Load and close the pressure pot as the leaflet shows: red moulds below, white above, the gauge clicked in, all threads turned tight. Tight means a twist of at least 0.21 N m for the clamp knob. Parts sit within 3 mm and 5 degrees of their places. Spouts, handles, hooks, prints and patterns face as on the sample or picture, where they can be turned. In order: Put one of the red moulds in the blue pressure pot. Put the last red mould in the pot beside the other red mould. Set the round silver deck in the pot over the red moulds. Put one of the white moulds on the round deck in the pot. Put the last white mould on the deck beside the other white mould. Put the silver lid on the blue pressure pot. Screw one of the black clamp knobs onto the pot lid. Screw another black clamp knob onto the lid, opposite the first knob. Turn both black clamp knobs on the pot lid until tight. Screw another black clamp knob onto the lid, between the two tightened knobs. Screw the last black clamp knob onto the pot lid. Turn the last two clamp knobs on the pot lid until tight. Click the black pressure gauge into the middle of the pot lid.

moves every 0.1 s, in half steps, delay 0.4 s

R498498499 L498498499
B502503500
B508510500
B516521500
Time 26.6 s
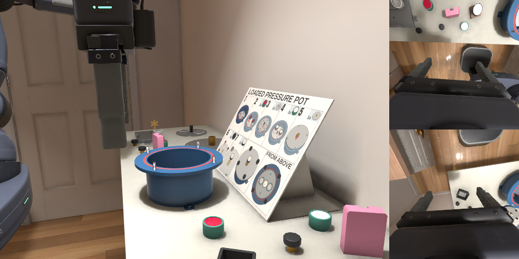C512 R479516329500600500480500598110e403444313 L433511502500600500520500402110e362443469

B524531500
B531539501
B536545501
B539550501
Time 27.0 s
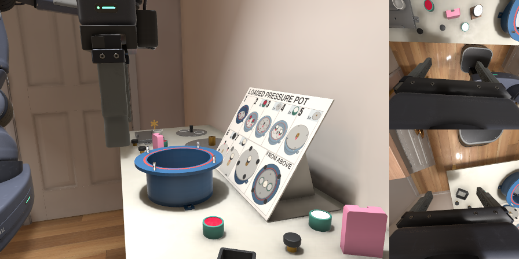C512 R480516331500600500480500598110e404444315 L434511504500600500520500402110e363443471

B539551500
B540553501
L497500501 B538549501
B534543501
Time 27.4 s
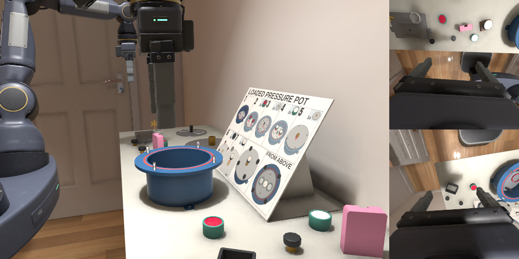C512 R490516351500600500480500598110e413444333 L444511524500600500520500402110e372443488

B529536500
B522529500
B514519500
hold
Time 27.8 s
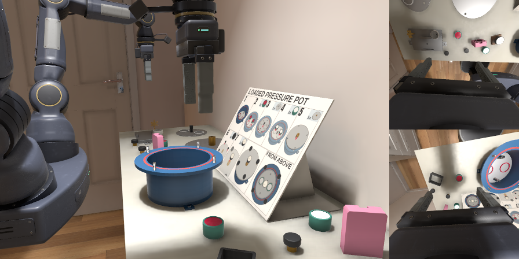C512 R502516376500600500480500598110e425444357 L455512548500600500520500402110e383443512

hold
hold
hold
hold
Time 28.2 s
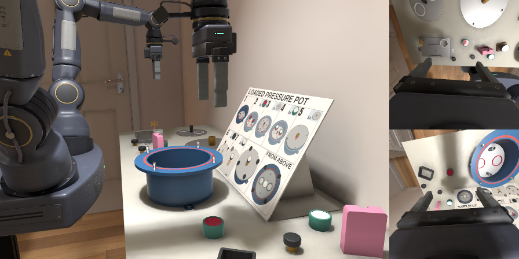C512 R508516388500600500480500598110e432444371 L461512561500600500520500402110e390443526

R499500502
hold
hold
E495508
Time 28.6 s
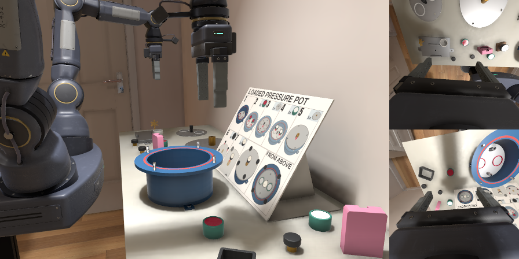C512 R507516387500600500480500598110e432444371 L460511559500600500520500402110e390443526

E482530
E467557
E458572
E463564
hold
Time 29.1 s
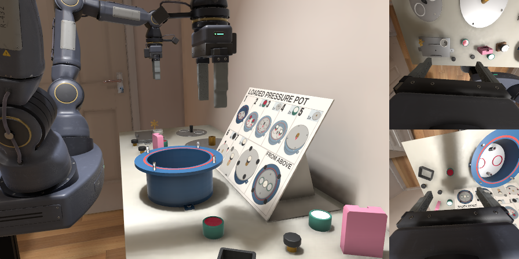C512 R507516387500600500480500598110e432444371 L460511560500600500520500402110e390443526

hold
hold
hold
hold
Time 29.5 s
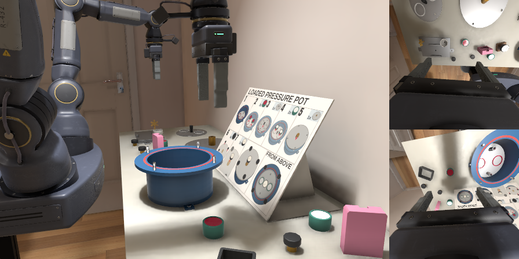C512 R507516387500600500480500598110e432444371 L460511560500600500520500402110e390443526

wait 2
R497508493500488500460 L500506492500512500460
R498522489500474500460 L504516482500522500460
R498548481500468500460 L507534467500526498460
R497572477500468500500 L511550455500528498500
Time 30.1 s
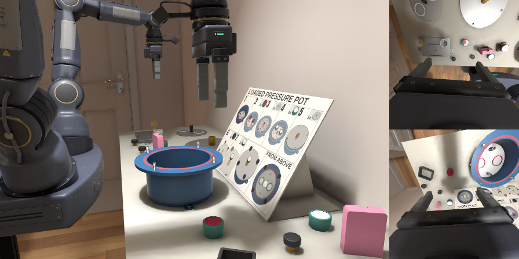C512 R507516387500600500480500598110e432444371 L460511560500600500520500402110e390443526

R496592479500468500500 L511570447500528500462
R497606483500468498465 L513586448500528500500
R498612489500468498500 L509600455500526500500
R497614495500468500500 L507606465500528500500
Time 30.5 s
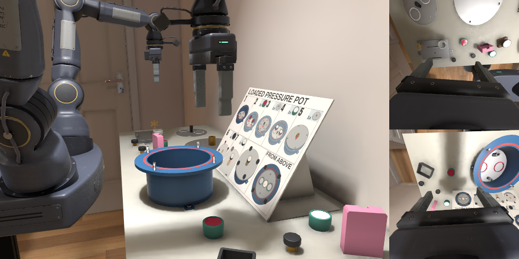C512 R507521385500600500465500594109e433444371 L461515556500600500508500400098e390443526

R498602500500468500500 L503610478500528500500
R498586500500468498500 L500608490500528498500
R498558500500468498500 L498594498500526498500
R496538499500470500500 L498582500500528500500
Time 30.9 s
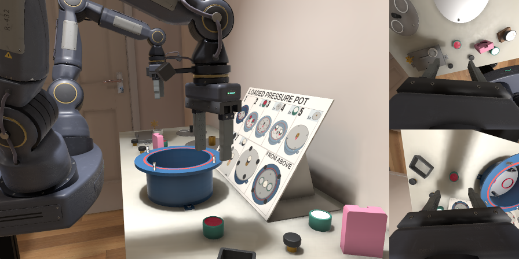C512 R507543381500600500445500583062e439447370 L464532546500600500488500401070e394444528

R500516500500480500500 L498558500500528500500
R498504500 L498534500500526500500
L498514500500516498500
hold
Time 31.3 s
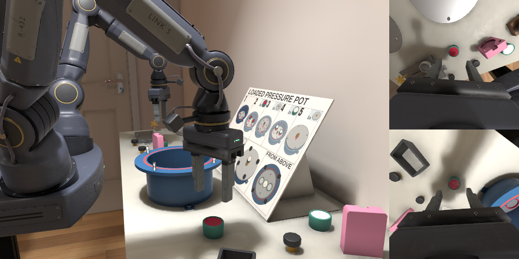C512 R507561381500600500427500568059e449451369 L465555543500600500468500405060e405447532

L498498500
hold
hold
hold
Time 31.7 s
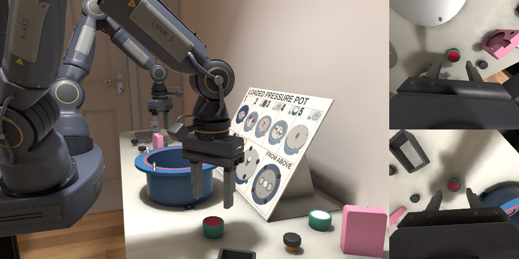C512 R507564381500600500421500561059e450452369 L465564543500600500453500412060e410449535

hold
R498498500 L496498499
hold
hold
R498498500
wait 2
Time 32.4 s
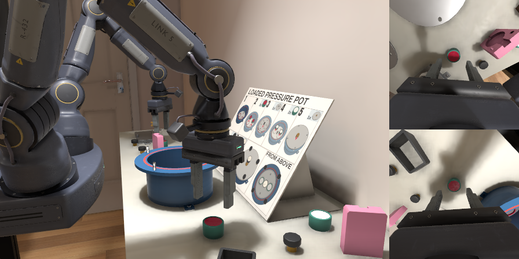C512 R507563381500600500421500562059e450452369 L465563543500600500452500412060e410449535

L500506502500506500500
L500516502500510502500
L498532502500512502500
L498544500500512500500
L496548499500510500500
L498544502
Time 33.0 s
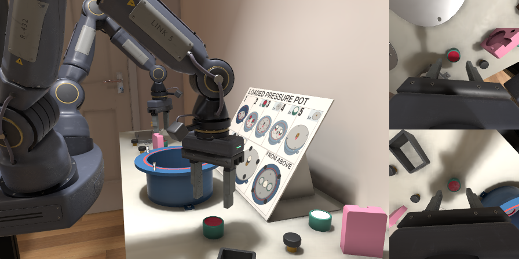C512 R507563381500600500421500562059e450452369 L465564543500600500450500413060e410449535

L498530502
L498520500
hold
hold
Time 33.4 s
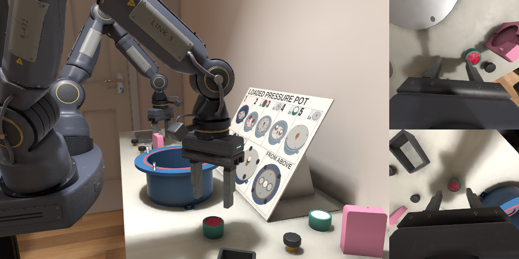C512 R507563381500600500421500562059e450452369 L465573543499600500444500417060e416453538

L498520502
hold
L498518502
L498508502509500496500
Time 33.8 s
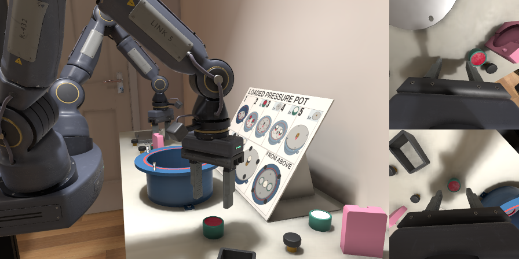C512 R507563381500600500421500562059e451452369 L465574543499600498444498417059e417454539

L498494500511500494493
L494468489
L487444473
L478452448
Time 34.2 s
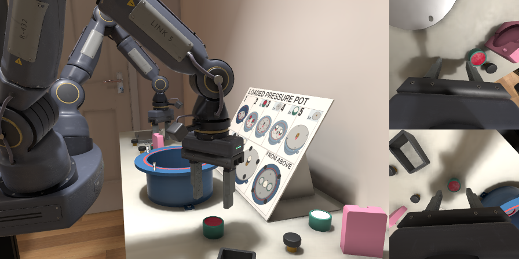C512 R507563381500600500421500562059e450452369 L465574543499600497444497417059e417454540

R496498499 L475476432
L479496443
L485502464
L491504484
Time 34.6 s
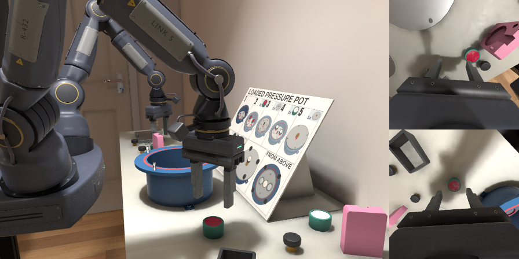C512 R507563381500600500421500562059e450452369 L463567540501600503444503417053e412450535

hold
hold
L498498500
hold
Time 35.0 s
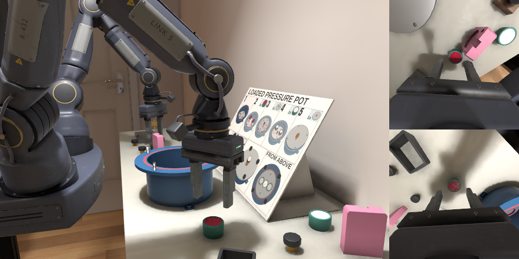C512 R507563381500600500421500562059e450452369 L460566529501600503444503417052e409447532

hold
L498500500
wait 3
L498490502498500500500
L497480504496500501500
L496462507
L496448509498500500500
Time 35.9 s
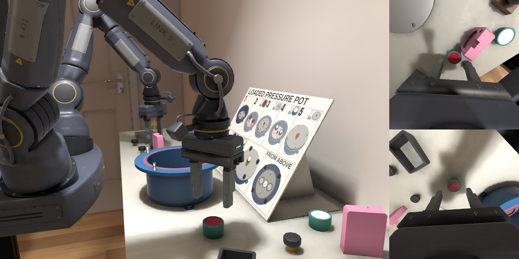C512 R507563381500600500421500562059e450452369 L460566529501600502444502417052e409447532

L493450503
L495468495
L500506490
L506540493
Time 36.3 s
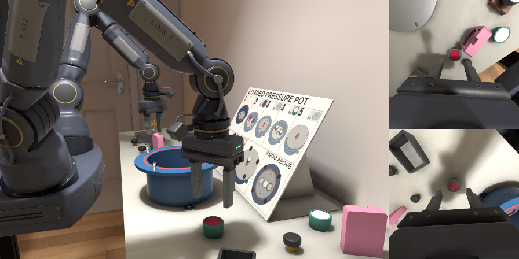C512 R507563381500600500421500562059e450452369 L459561530501600500444501417052e405446531

L505544497
L502530500
L498512502
hold
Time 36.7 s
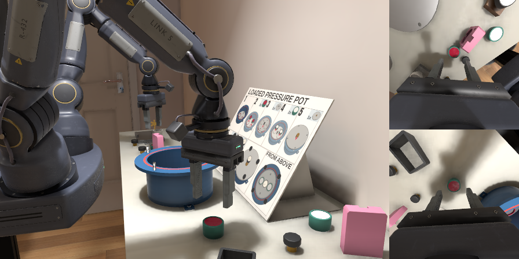C512 R507563381500600500421500562059e450452369 L459558529501600500444500417052e401445530

L498500500
hold
hold
L498506500500494500507
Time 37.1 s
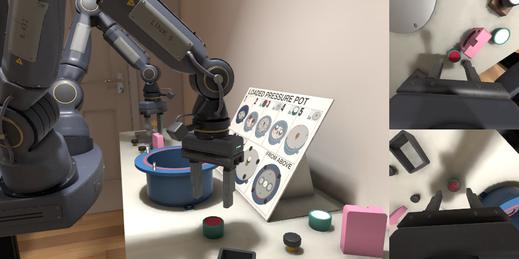C512 R507563381500600500421500562059e450452369 L460563529501600500444500417052e407447531

L498516500500488500500
L498532500500486500500
L498544500500488500500
L496548499500492500500
L498544500
L498532500
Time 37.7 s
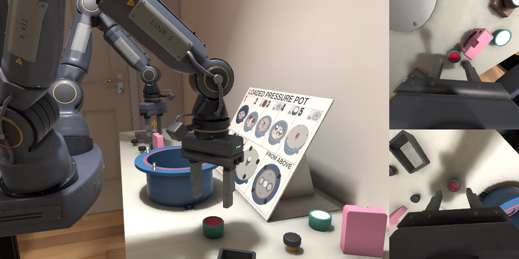C512 R507563381500600500421500562059e450452369 L460565529500600500447500415052e408447532

L498520500
hold
L498500500500500500500
hold
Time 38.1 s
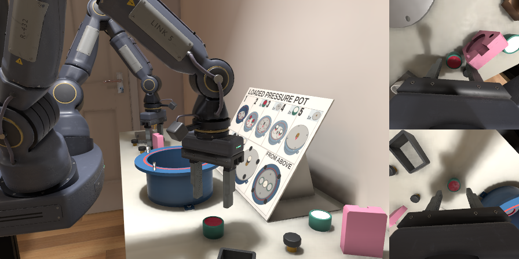C512 R507563381500600500421500562059e450452369 L460574529500600500452500412059e416450534

hold
L500500500500500500474
hold
hold
hold
